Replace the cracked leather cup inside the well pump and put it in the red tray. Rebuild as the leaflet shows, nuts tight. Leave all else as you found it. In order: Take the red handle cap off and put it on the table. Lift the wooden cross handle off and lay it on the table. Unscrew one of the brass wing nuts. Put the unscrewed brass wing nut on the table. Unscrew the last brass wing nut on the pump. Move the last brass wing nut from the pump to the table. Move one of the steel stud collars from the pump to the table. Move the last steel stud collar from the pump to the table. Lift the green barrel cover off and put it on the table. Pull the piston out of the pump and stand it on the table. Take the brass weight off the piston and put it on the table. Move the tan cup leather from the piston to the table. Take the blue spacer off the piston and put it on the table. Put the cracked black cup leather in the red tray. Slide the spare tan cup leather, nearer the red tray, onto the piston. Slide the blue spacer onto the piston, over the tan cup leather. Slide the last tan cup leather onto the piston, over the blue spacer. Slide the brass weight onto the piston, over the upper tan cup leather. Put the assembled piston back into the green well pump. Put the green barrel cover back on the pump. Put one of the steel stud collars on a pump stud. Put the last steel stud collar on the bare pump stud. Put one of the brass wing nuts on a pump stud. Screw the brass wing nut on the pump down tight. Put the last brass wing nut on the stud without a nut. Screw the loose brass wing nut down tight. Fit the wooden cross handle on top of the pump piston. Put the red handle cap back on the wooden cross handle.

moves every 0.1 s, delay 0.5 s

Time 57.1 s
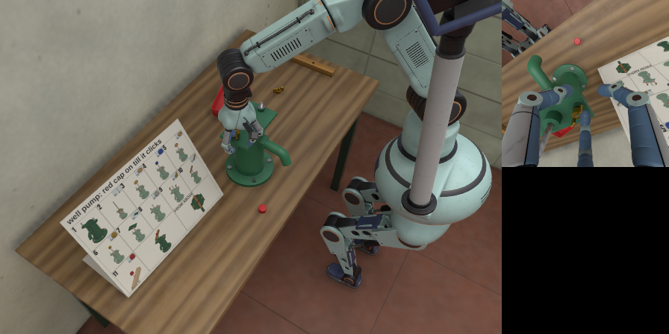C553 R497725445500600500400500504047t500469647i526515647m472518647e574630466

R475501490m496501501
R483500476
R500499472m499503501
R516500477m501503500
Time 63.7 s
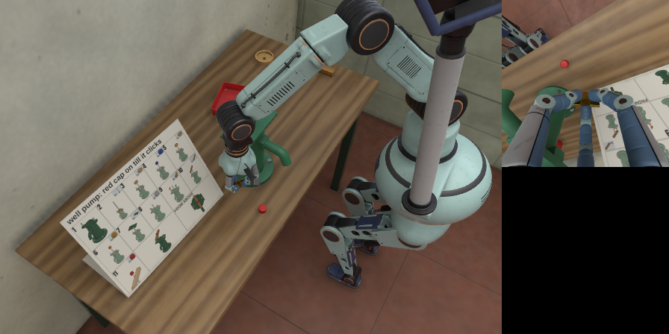C553 R494755423500600501400500501013t500486647i511507646m486509646e560643453

R500534497500502500500
R500524500
R500514500t500514493i486491491m514490492
R500506500
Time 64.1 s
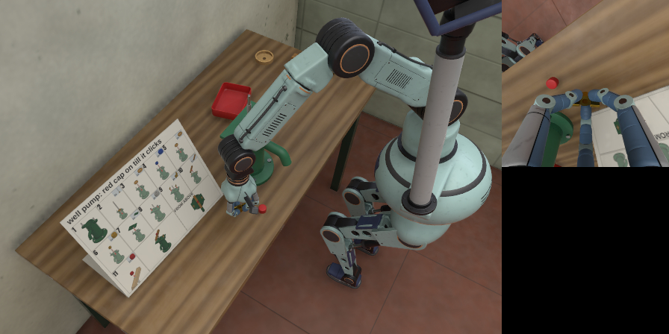C553 R494775418500600500400500506013t500486647i511507646m486509646e551654448

hold
hold
Rt500511495i489493494m511493494
Rt500504498i496498498m504497498
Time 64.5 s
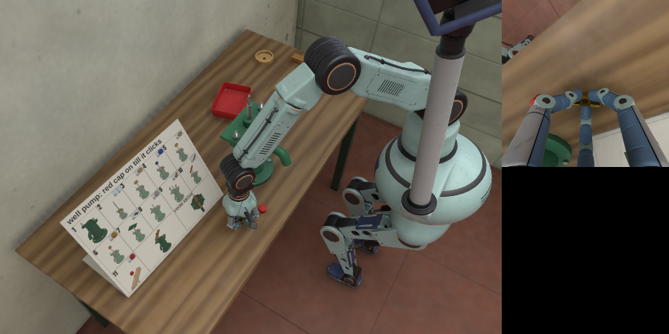C553 R494786418500600500400500508013t500486647i511507646m486509646e547661446

Rt500499500i501500500m499500500
Rt500497500i503501500m498501500
Rt500495500i504502500m496502500
Rt500484500i514508500m487507500
Rt500486500i512507500m489506500
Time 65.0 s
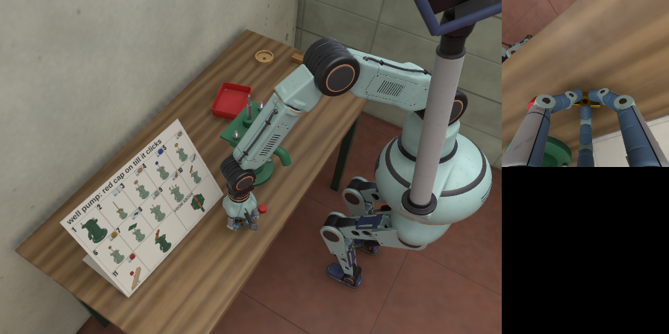C553 R494786418500600500400500508014t500486647i512507646m485509646e547662446

Rt500491500m494503500
Rt500498500
Ri501500500
R500498500
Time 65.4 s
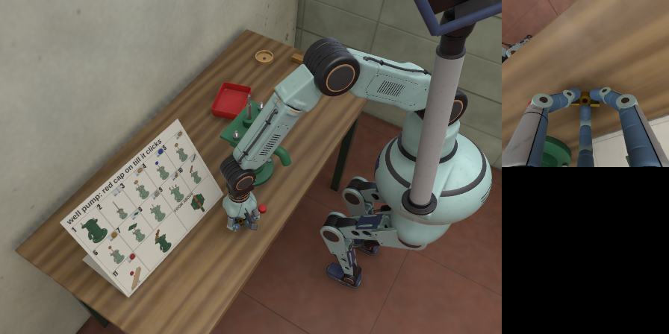C553 R494786418500600500400500508027t500479647i517510646m480512646e547662446

R500490500
R500479500
R500466500
R500456501
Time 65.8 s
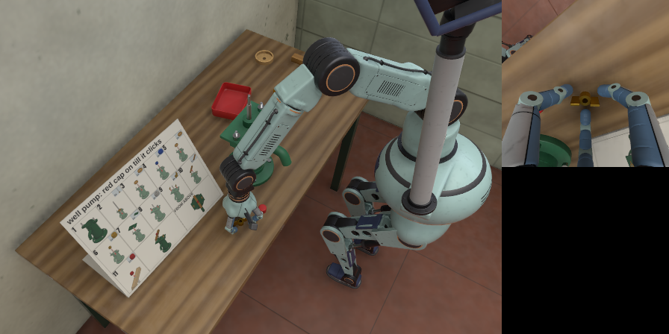C553 R494786418500600500400500508044t500470647i526515646m474515646e547662446

R500451503
R500450506500499500500
R499450509
R499452511
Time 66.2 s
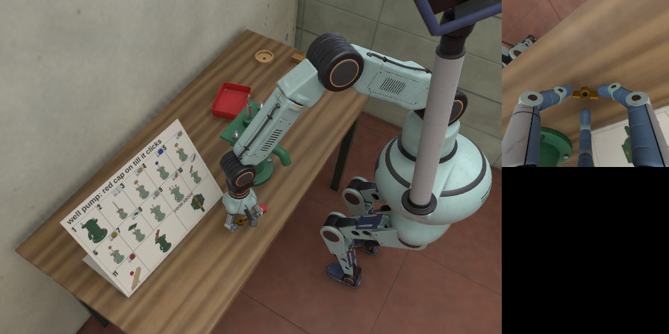C553 R494777418500600500400500508044t500470647i526515646m474515646e550656447

R498452514
R498453518500499499500
R498455523
R498459527
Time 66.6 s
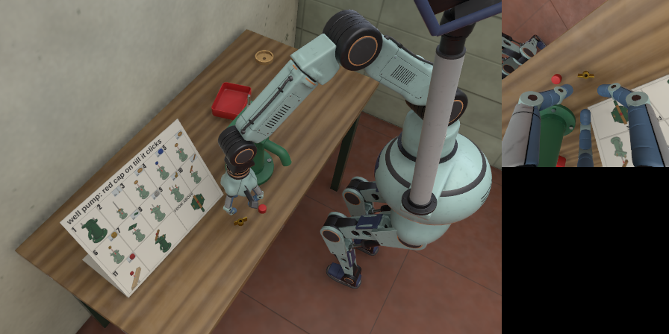C553 R494756420499600500400499507044t500470647i526515646m474515646e559644451

R498465533
R498471538500499500500
R498480544
R498491545
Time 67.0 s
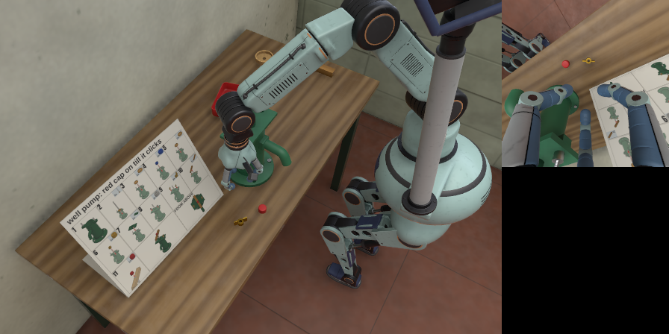C553 R493732430500600500400500506044t500470647i526515646m474515646e566636458

R499503538
R499511526
R499513514501499500500
R500511506
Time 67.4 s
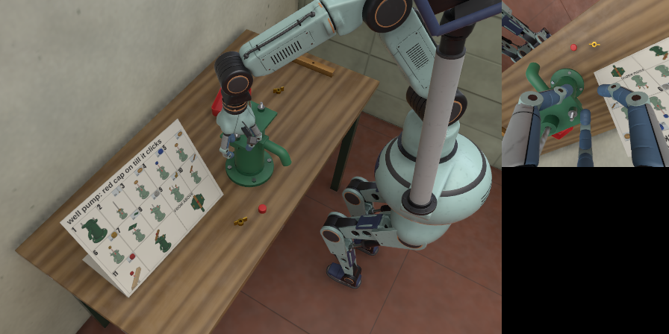C553 R493722445500600499400500505044t500470647i526515646m474515646e572631465

hold
hold
hold
hold
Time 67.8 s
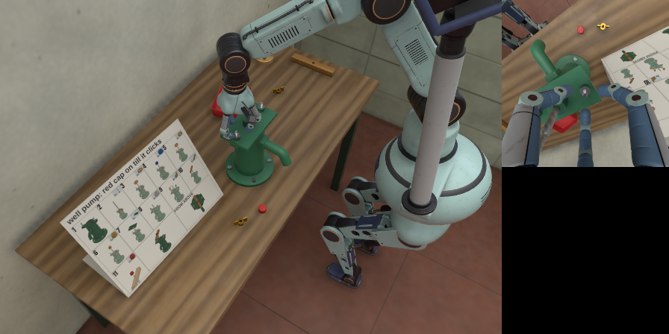C553 R492726457500600500400500504044t500470647i526515646m474515646e572631469

hold
R498509499t500506499i496498500m504498500
R497517499
R498517500t500506500i496498500m504498500
R500513500t500504500i496498500m504498500
R501507500t500504500i496498500m504498500
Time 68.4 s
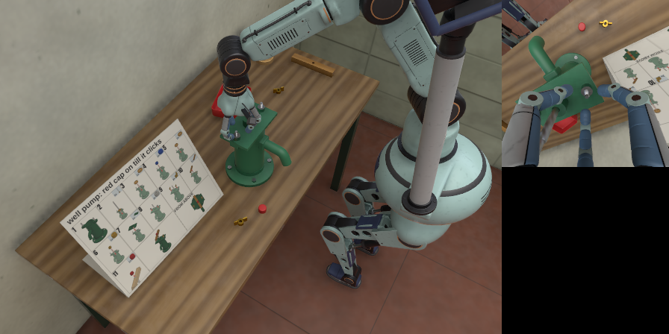C553 R492726458500600500400500504044t500470647i526515646m474515646e572631470

Rt500505500i496498500m504497500
Ri496498500
Rt500504500i496498500m503497500
Rt500505500i496498500m504498500
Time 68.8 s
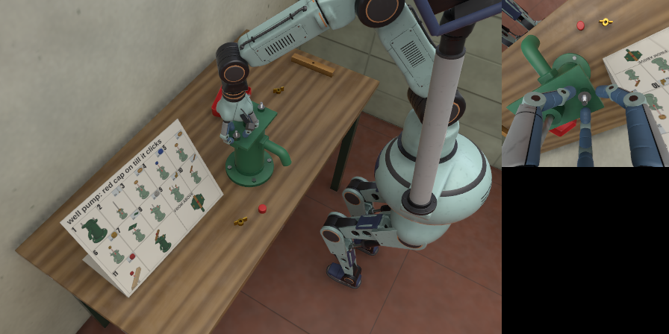C553 R491732457500600500400500504034t500476646i522513646m478513646e569633469

Ri496497500m504498500
Rt500505500i498499500m504498500
Rt500499500i500500499m505498500
Rt500502499i496497498m503498499
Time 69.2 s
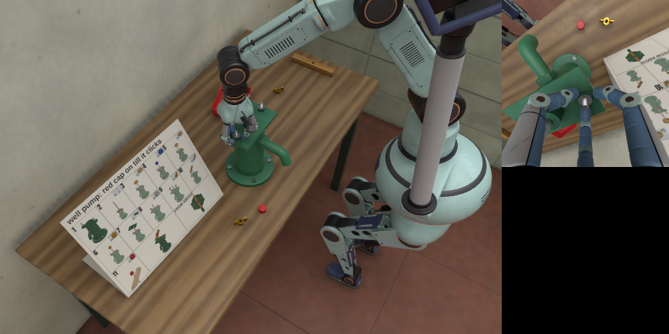C553 R492733457500600500400500504024t500481646i517510646m482511646e569633469

Rt500507496i490494495m508495495
Rt500513494i484491492m514492492
Rt500514493i484491491m515491491
Rm515491491
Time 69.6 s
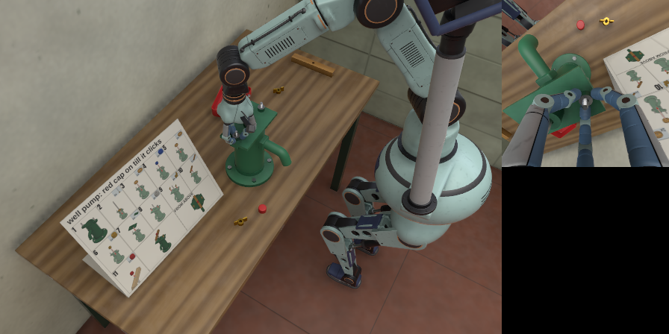C553 R492733457500600500400500504018t500485647i516510647m484509647e569633469

hold
R499499500
R499489500
R499478499
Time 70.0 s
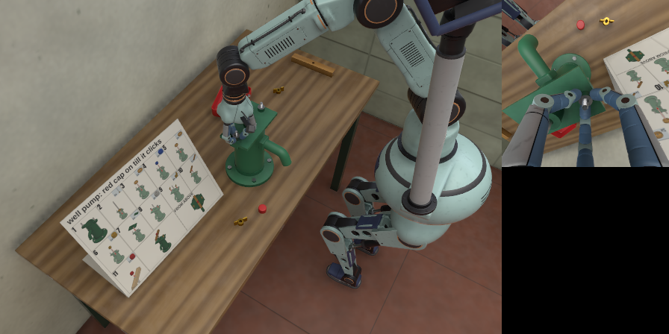C553 R492733457500600500400500504015t500485646i514508646m486508646e569633469

R499471496
R498471489
R496479473
R495492459
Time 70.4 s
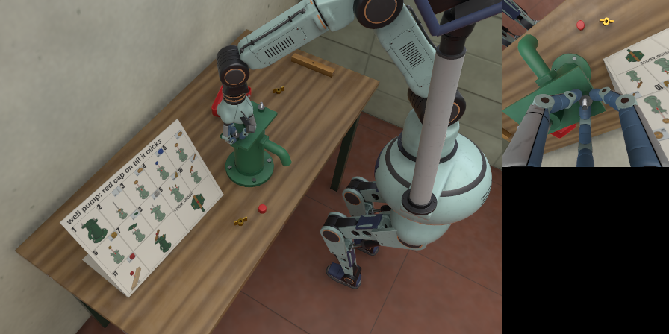C553 R491730457500600500400500504015t500485646i513508646m486508646e569633469

R495508453
R495521453
R496531457
R496537461
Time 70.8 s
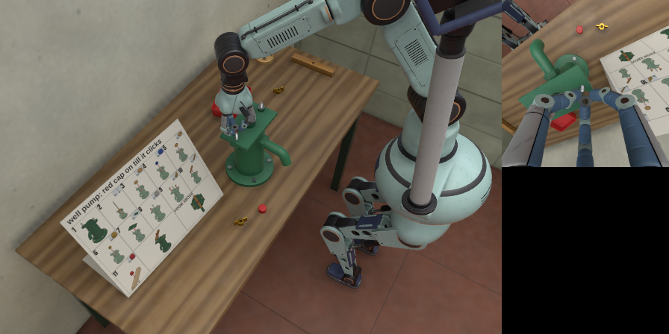C553 R490720449500600500400500504015t500486646i513508646m485508646e572631467

R497541466
R497544469
R498546473
R498549475
